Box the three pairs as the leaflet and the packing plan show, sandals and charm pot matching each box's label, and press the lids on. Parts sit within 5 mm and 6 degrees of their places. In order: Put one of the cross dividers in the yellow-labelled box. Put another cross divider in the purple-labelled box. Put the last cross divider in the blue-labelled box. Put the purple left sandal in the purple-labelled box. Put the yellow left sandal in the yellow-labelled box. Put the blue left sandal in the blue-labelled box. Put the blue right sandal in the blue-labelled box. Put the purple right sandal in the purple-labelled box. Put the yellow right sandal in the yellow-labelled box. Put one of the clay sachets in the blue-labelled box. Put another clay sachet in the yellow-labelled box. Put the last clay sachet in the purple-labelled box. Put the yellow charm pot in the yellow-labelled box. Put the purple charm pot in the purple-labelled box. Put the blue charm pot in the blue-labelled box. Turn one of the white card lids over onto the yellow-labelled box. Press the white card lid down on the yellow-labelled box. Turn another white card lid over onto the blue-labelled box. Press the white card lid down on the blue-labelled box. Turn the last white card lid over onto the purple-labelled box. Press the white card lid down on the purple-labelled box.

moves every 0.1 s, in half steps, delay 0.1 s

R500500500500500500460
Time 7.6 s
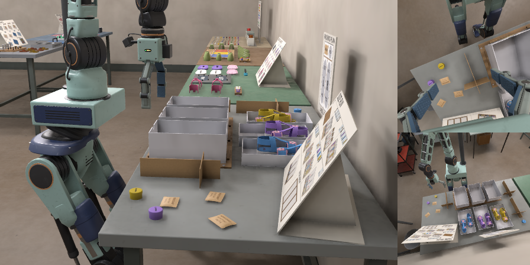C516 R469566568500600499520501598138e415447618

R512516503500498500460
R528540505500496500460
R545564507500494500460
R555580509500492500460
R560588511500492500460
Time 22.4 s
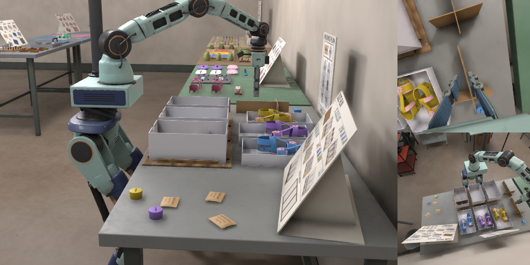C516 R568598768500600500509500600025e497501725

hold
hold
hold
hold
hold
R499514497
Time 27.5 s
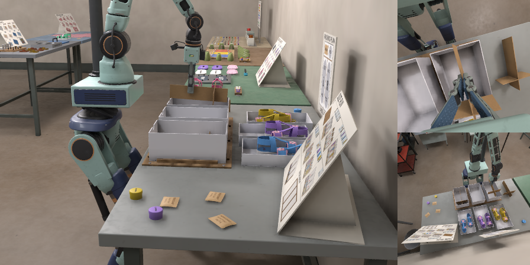C516 R494586721496599513510488599001e443449694

R497542507475500492500
R498552510481498492500
R498554506
R500556500
R500562500
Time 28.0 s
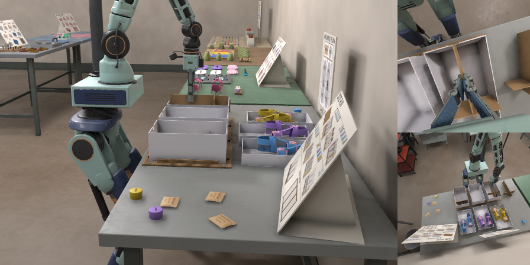C516 R494597722499600500509500600001e453453700

R500558500
R498548499
R498526499
hold
hold
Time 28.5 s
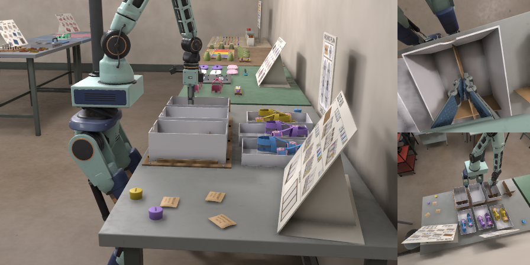C516 R493611722500600501509499600001e465459704

hold
R502500501500500500510
hold
hold
hold
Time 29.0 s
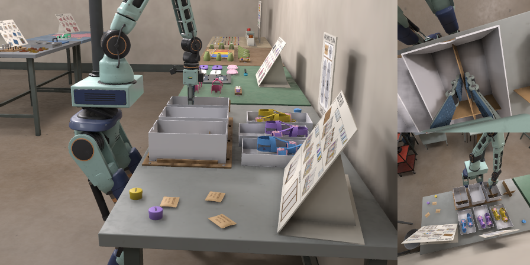C516 R494610722500600501509499600016e465459704

hold
hold
R500466500
R499432502498500499500
R499412502
R504410510
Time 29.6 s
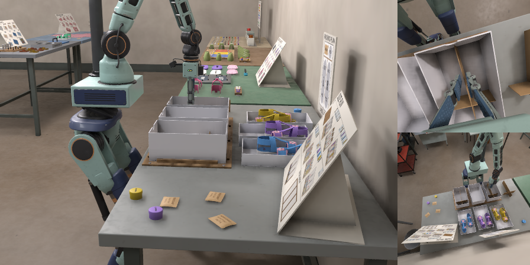C516 R493601722500600500509500600016e458455702

R519434544499500502500
R533460583499500502509
R543482608
R543498612
R545506613
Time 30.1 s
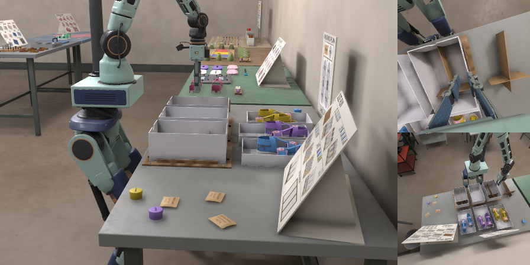C516 R503588744500600499509501600025e455455706

R544514610e562540549
R543528608
R540540603
R535544590
R527538567
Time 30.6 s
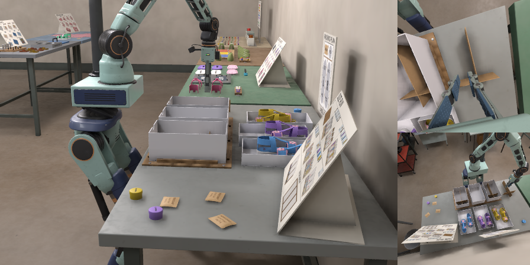C516 R513595771499600499509501600025e469465719

R516522535
R505506509
hold
hold
R494514504
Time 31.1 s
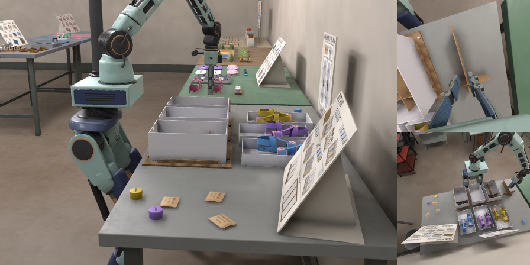C516 R516598777500600500509500600025e474472726

R489526506503500499500
R492540503
R497546501
R500548500
R500544500
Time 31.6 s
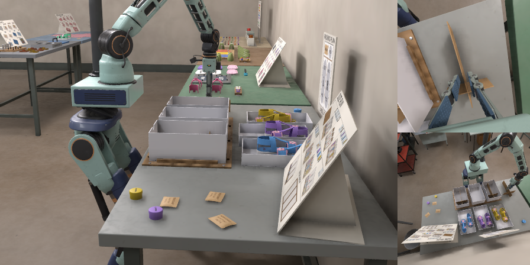C516 R514608778500600501509499600025e476475728

R500528500
R502508501
hold
R500500500500500500475
R500500500
hold
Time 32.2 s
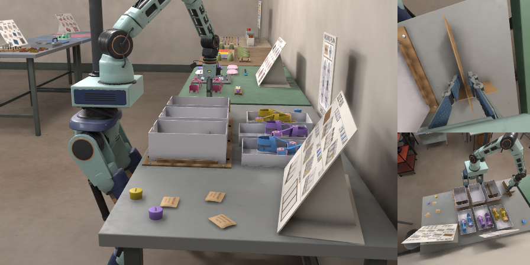C516 R514613778500600501509499600025e478478731

hold
hold
hold
hold
hold
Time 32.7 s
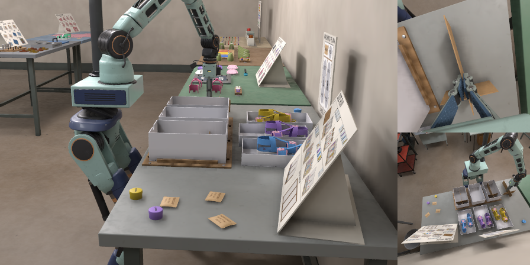C516 R514613778500600501509499600001e478478731

R500466500
R500428500
R498402499
R499400493
R497402471500500504500
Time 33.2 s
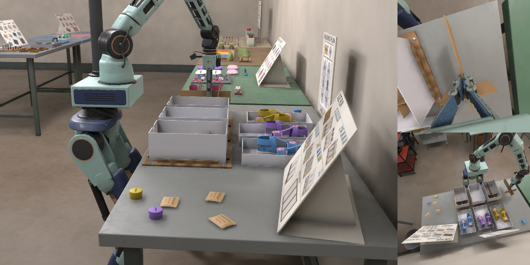C516 R514600778501600501509499600001e473471726

R494416441
R492446408502500505500
R489474388502500505500
R490492381502500505500
R490498381500500504500
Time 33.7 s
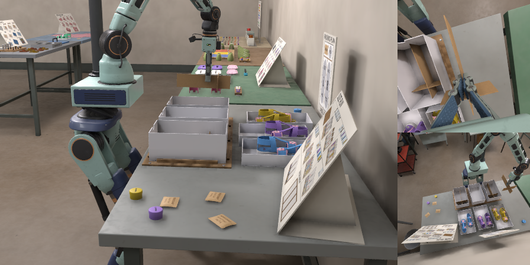C516 R512581759498600503509497600001e462458710

R488500381501500503500
R489500379501500503500
R489500377503502503500
R490502381503502503500
R490502381504500502500
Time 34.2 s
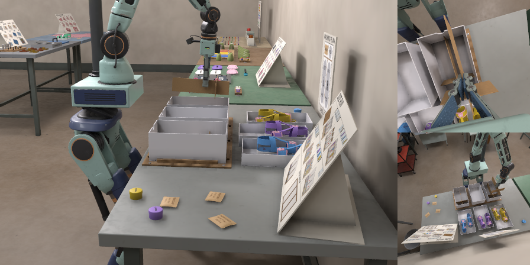C516 R509581726495600506510494599001e452452696

R490500380504500502500
R488500381502500501500
R490502381503500499500
R490500381503500499500
R491500384503500499500
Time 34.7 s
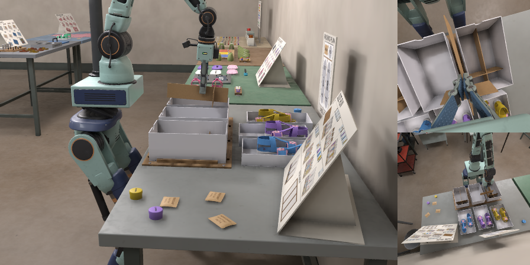C516 R506581692495599511510490599001e446450687

R491500404503500499500
R494500431503500499500
R496500462
hold
R502500501
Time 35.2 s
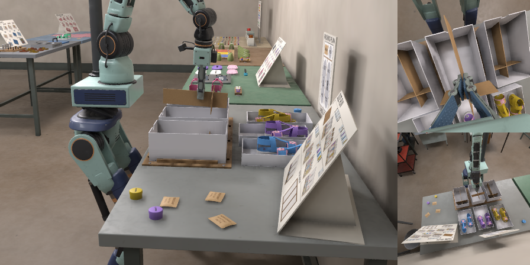C516 R503581670496599514510486599001e446451681

hold
R500500500
hold
R497504501501500498500
R496508500501498498500
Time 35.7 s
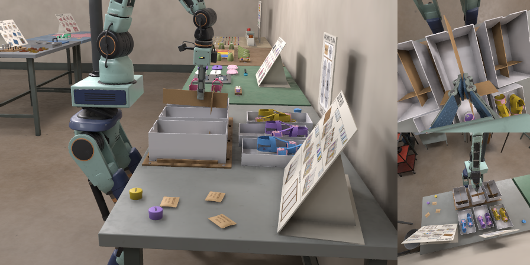C516 R503581670496599513510487599001e446451681

R496518500
R497530501
R503528499
R506516496
R505516498492500499500
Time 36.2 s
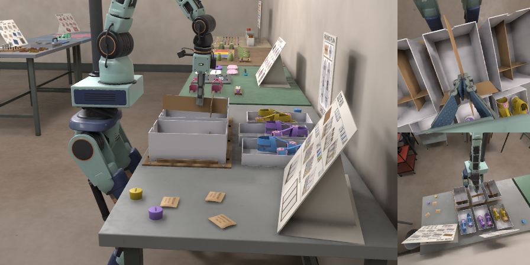C516 R503587670496599514509487599001e450452680

R498530504477500493500
R496542509475500492500
R497548507487500495500
R499556502
R500562500
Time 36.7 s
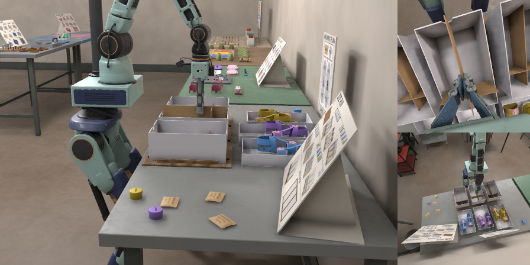C516 R503597671500600501509499600001e454453682

R500560500
R498556499
R497538501
R499516502
hold
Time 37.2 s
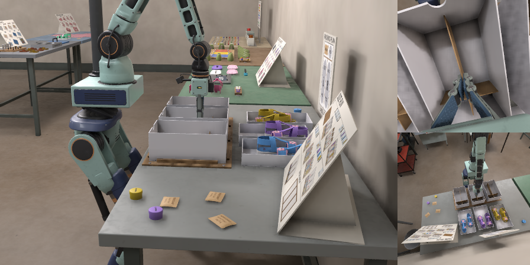C516 R503611671500600501509499600001e467460679

hold
R500500500500500500510
hold
hold
hold
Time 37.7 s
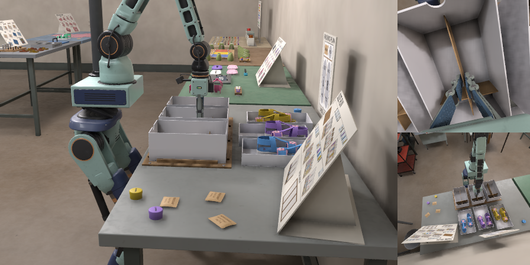C516 R503611671500600501509499600015e468460679

hold
hold
R501468498
R501434498
R499414497
R507414499
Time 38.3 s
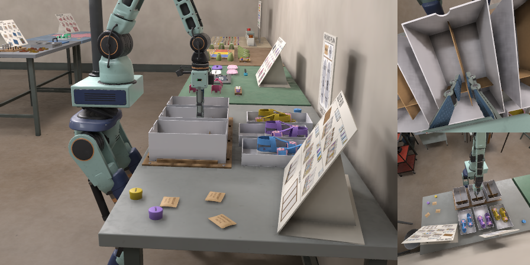C516 R503601671501600500509499600016e461456680

R542432502501500503500
R580456504501500503512
R609480508e555524488
R615494508
R618500507
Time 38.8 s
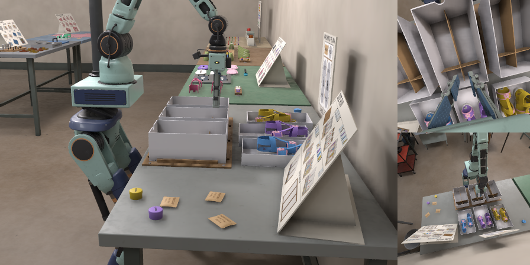C516 R521588671499600501509499600028e458455682

R619502509
R622502508
R618504507
R616510506
R615516508
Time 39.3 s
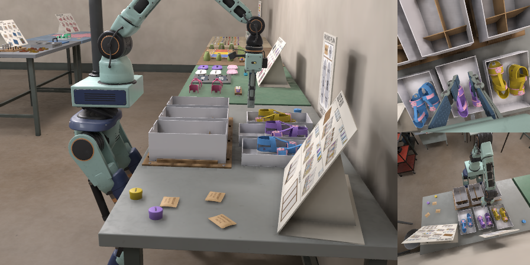C516 R557589673499600501509499600028e484473680

R615522508499500497500
R614524507
R598524507
R576520505
R542510502
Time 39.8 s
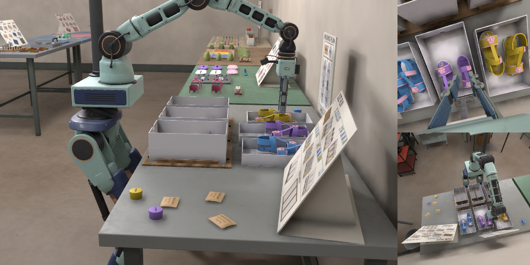C516 R583594675498600501509500600028e500493681

R515502500
hold
R500500500
hold
R498510504499500497500
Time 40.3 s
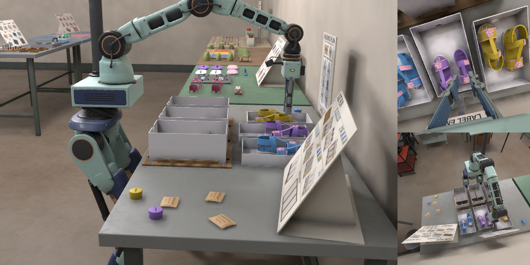C516 R587595675500600500509500600028e503500682

R497522507
R498536506
R499550502
R500554500
R500548500
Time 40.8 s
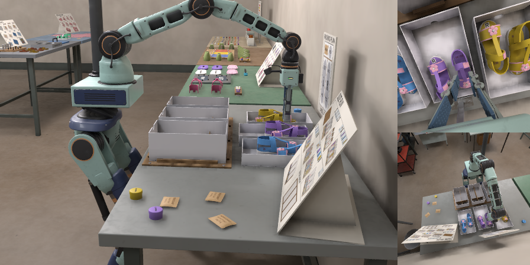C516 R586604676500600500509500600028e504501682

R500528500
hold
hold
R500498500500500500472
hold
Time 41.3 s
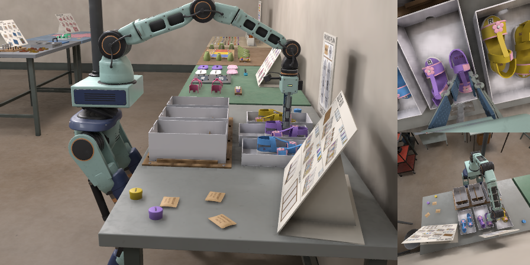C516 R586609676501600500509500600028e505504682

hold
hold
hold
hold
hold
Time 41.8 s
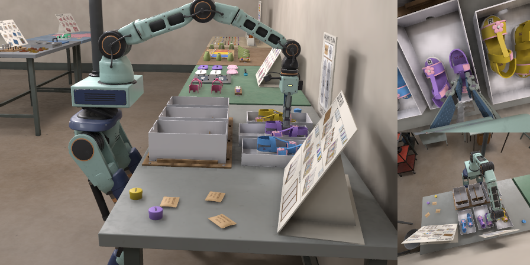C516 R586609676501600500509500600010e505505682

hold
R500464500
R499426502
R495400502
R485398509
R452420528
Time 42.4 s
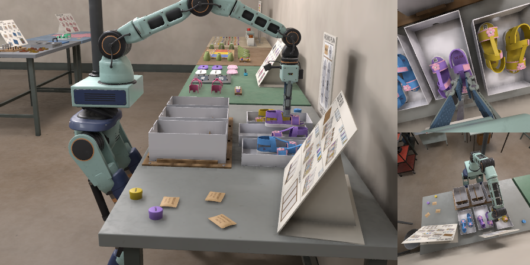C516 R586596676501600500509500600010e502497683

R417448551
R400468561
R397478562
R392486564
R392490564
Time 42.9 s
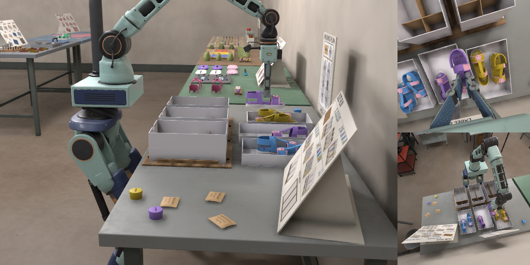C516 R565582689502600500509500600010e485473689

R391494566
R391496566
R395498563499500502500
R392500564
R395502563
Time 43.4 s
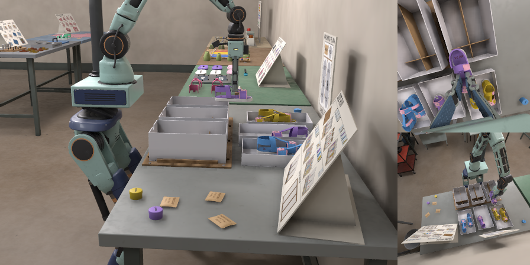C516 R535580708502600500509500600010e465458695

R394502565
R394500565
R397498562
R412500553
R431502541
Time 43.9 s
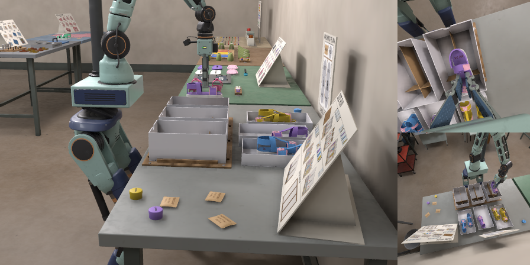C516 R506580726502600499509500600010e446451699

R462500524
hold
R500500500
hold
R502504501
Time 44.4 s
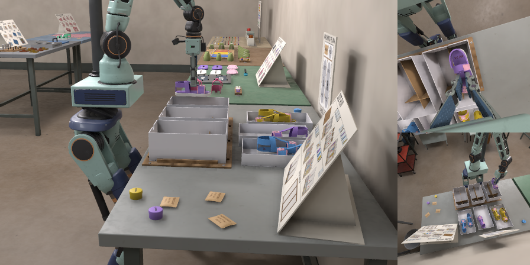C516 R497580731501600500509500600010e441449700

R502524501
R502546501
R502560501
R503566499
R501570498500500500500
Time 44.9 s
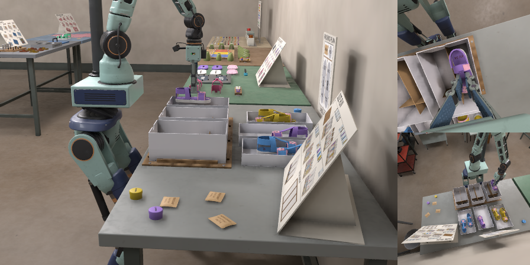C516 R497589732501600500509500600010e449452702

R500570500
R500564500
R498554499500500500510
R498530499
R500508500
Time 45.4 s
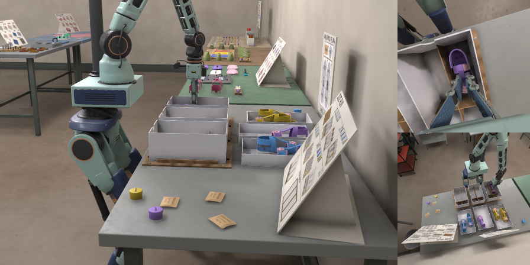C516 R497608731500600500509500600015e465460710

hold
hold
hold
R500466500
R500430500
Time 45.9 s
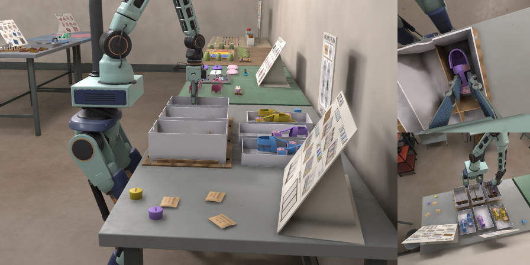C516 R497608731500600500509500600020e465460710

R504410500
R518410499500498500508
R560440496
R603474492
R625494490
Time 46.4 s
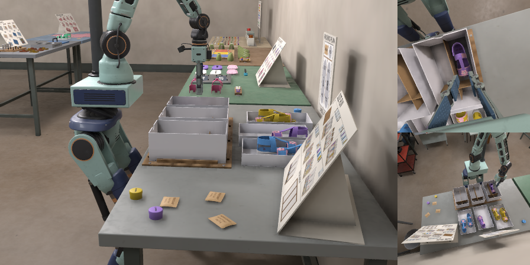C516 R506588731501600500508500600028e452453702

R626500488500502500500
R623500489
R625500490
R627502489
R623506489
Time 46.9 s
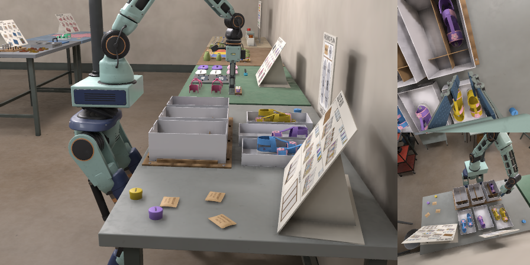C516 R540587727500600500509500600028e472463703

R623512489501500498500
R622516491
R624520492
R618524492
R605524491
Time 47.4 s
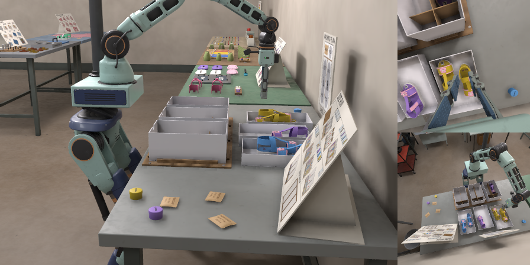C516 R574591724499600500509500600028e494484704

R583520493
R546512497
hold
hold
hold
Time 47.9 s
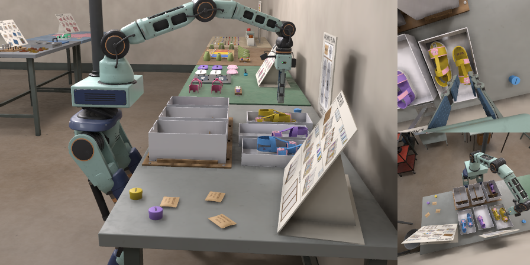C516 R588595723500600500509500600028e505505705

R498512504500502500500
R495524507
R496540505500502500500
R497548501
R500552500
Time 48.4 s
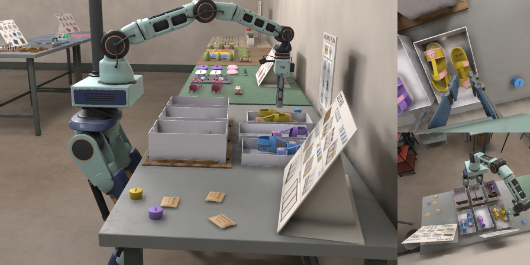C516 R587601724500600500511500599028e505506706

R500546500
R500530500
hold
hold
R500500500501500498471
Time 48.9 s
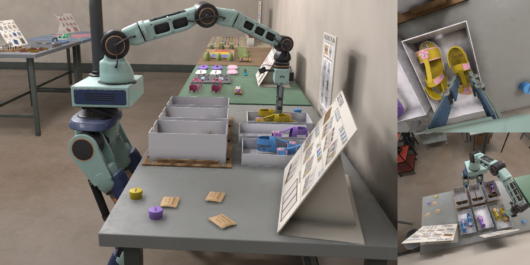C516 R587609724500600500511500599028e507510706

hold
hold
hold
hold
hold
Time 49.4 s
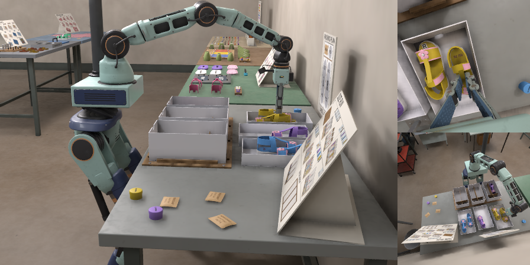C516 R587610724501600500511500599011e506509706

hold
hold
R500462500
R500424500
R495396496
R487396488
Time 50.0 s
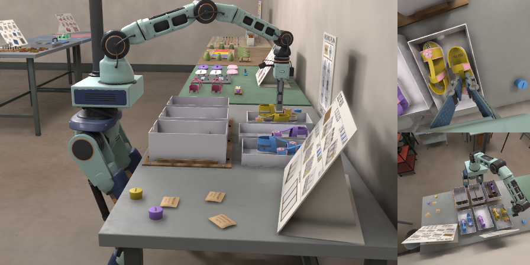C516 R587602724501600500511500599010e505505705

R459414462e462416465
R429442435e445396450
R415456418
R410464414
R409472416
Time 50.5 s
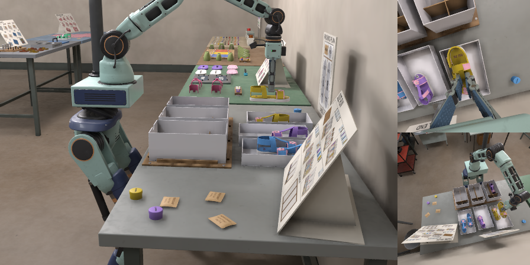C516 R574581711502600500510499599010e492480696

R409478416
R408482413
R408488413
R406492412
R410496414
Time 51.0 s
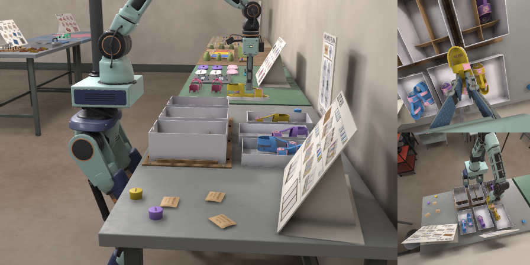C516 R548575687501600500510500599010e471462686

R409500411
R408502413501500503500
R406504412
R408506413
R409510416
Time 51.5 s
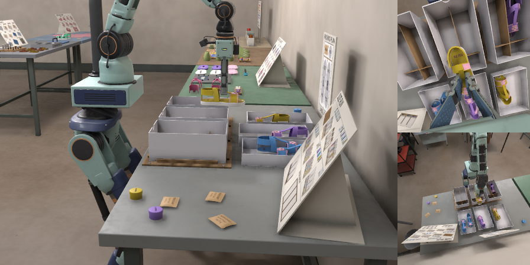C516 R522575663501600501510499599010e453453680

R410512414
R410512414
R411512416500500500500
R422512427
R443508444
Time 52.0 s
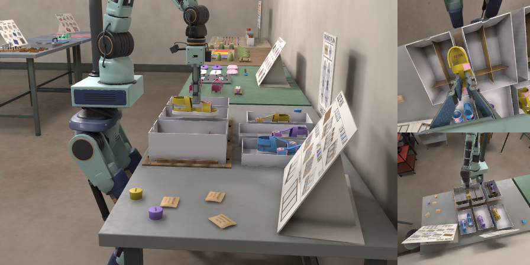C516 R497579640501600501510499599010e442450677

R469504470
R490502492
R500500500497500501500
hold
hold
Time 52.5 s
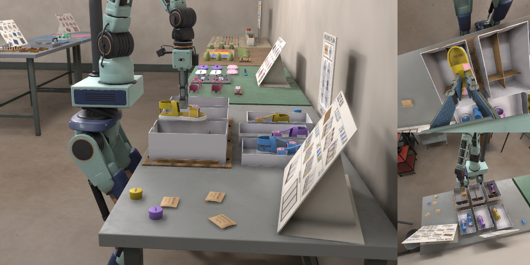C516 R488580632501600501510499599010e440450676

R498524495
R497548492500498500500
R499564493
R501568498
R500570500500500500500
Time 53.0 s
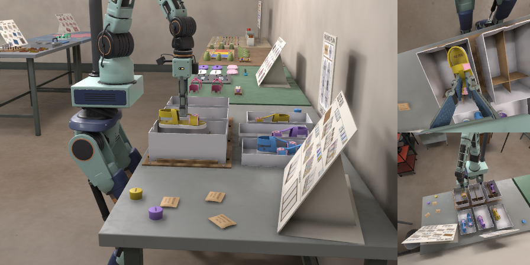C516 R488589631500600501509499600010e446453671

R500570500
R500564500
R499554502500500500511
R499530502
R500508500
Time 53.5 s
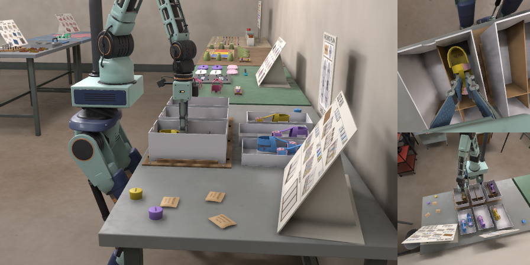C516 R488607631500600501509499600012e457460660

hold
hold
hold
R500468500
R500436500498500499500
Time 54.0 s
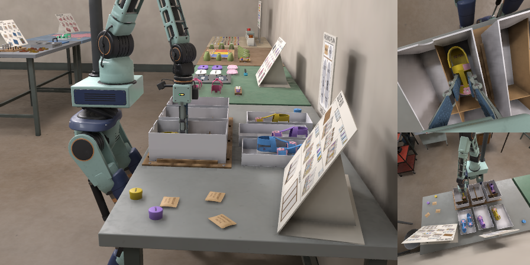C516 R488608631500600501509499600021e458461660

R501416503
R509416506
R544436518
R579466534501500503507
R601486543
